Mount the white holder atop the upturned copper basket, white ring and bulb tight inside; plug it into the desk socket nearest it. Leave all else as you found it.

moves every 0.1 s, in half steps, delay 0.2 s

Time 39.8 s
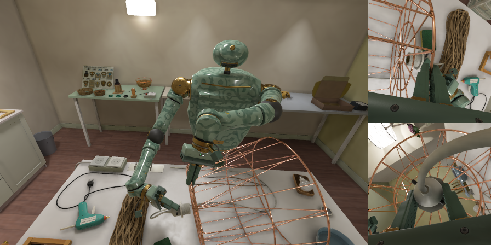C530 R506659353588502453511596526038e469639447 L511618352476591465405470488004e589572405

R500500500
hold
hold
R504498501498498500500
R508498499
R512496500
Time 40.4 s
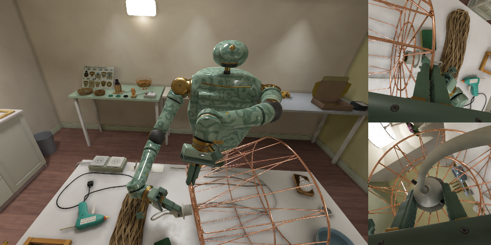C530 R507660353589502454511596525038e470639446 L511618352476591465405470488004e589572405

R512496502
R510498503
R510498503
R512498504
R512498504
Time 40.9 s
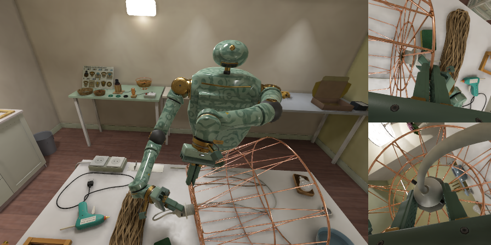C530 R509659353589502454511596525038e470640447 L511618352476591465405470488004e589572405

R512496502
R512496502
R512498502
R510498503
R510498503
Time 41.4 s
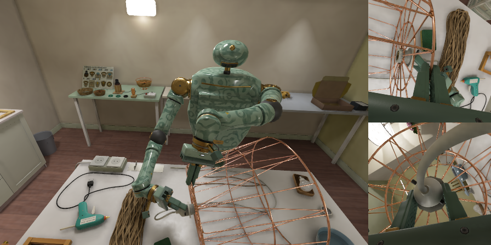C530 R513658353589502454511596525038e471641448 L511618352476591465405470488004e589572405

R512498502
R512496502
R512496504
R510498503
R510498501
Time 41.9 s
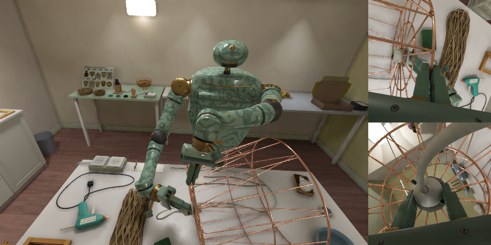C530 R516658354589502454511596525038e472642449 L511618352476591465405470488004e589572405

R508498501500498500500
R500498500500500500500 L500496500
hold
hold
hold
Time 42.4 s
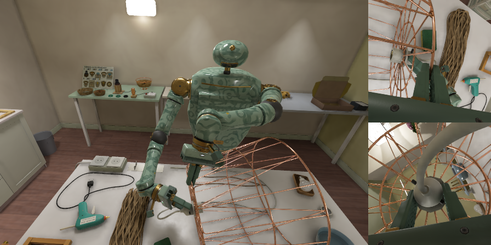C530 R516658354589502454511596525038e472642450 L511618352476591465405471488004e589572405

hold
hold
R502500502500498500500 L500500502500500500526
hold
hold
R500498500
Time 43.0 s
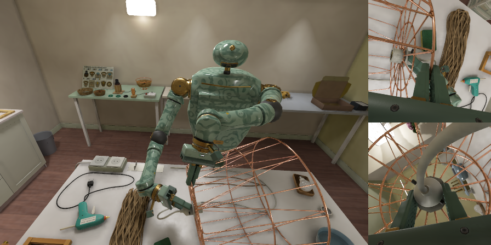C530 R516658354589502455511596525038e472642449 L511618352476591466405471488022e589572405

L502496502
L507478509
L514458516
L521446521502502500500
L531440521506506501500
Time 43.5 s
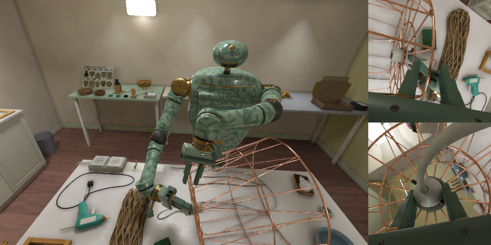C530 R516658354589502455511596525038e472642449 L512615353476591465405471488030e591569404

L555438512510508501500
L578440504512510502500
L592444496512510502500
L597448490510510501500
L597452488508508501500
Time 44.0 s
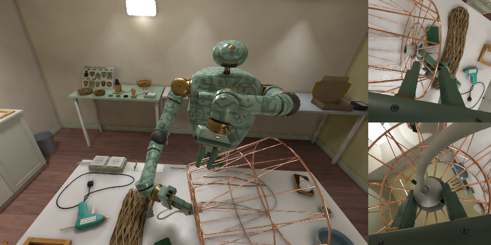C530 R516658354589502455511596525038e472642449 L529598356473593474405470492030e608562401

L599456487508508499500
L601460485508508499500
L602464481506508501528
L602470479506508501500
L604474479506506499500
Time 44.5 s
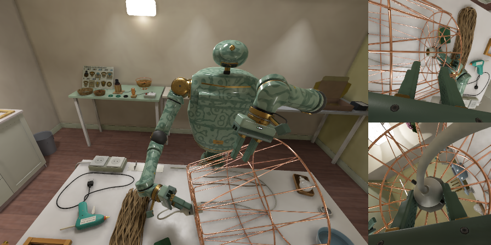C530 R516658354589502455511596525038e472642449 L553587352470594482405469497033e628559401

L606480480504506499500
L606488480504508501500
L608496480504508501500
L606506482502508498500
L603516485502508498500
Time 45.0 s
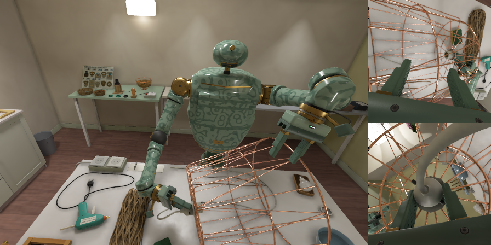C530 R516658354589502455511596525038e472642449 L582581345468594488405468503058e643560404

L603524489502506498500
L602534495502506498500
L599544501500506498500
L594554506500506498500
L589560512501506496500
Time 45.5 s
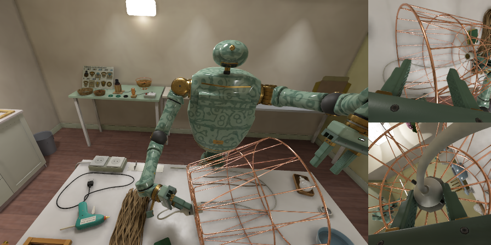C530 R516658354589502455511596525038e472642449 L610588342468594492405469509058e657566408

L582566519501506496500
L581572524501506496500
L577572528501504496500
L574574531501504494500
L570578535501504494500
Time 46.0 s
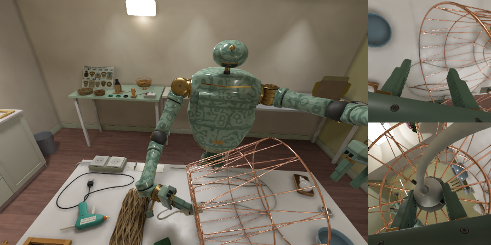C530 R516658354589502455511596525038e472642449 L634606345470595493405472514058e672577416

L565580538501502494500
L562578542503502494500
L562578544503502492500
L560580545501502492500
L558580547501502492500
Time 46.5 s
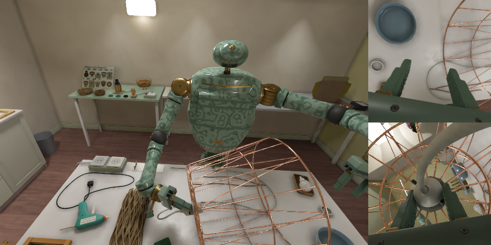C530 R516658354589502455511596525038e472642449 L652628355475597495404476517058e683586429

L557580549501502492500
L557580549501502490500
L555580549501500490500
L553580551503500490500
L551582550504502488500
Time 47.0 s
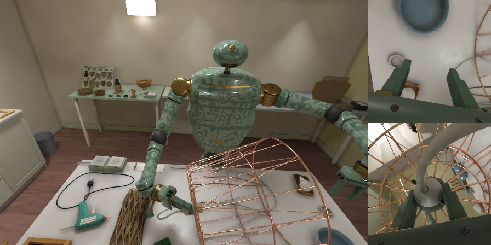C530 R516658354589502455511596525038e472642449 L670653369484599497403485518058e691590442

L549584550502502486500
L544588545502500484500
L537584536503500482500
L521554521502500488500
hold
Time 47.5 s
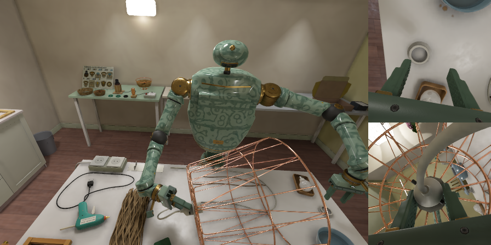C530 R516658354589502455511596525038e472642449 L682675380496600500402496518058e693594447

L502500502500500498500
L500498502
hold
L500502500
L502522500
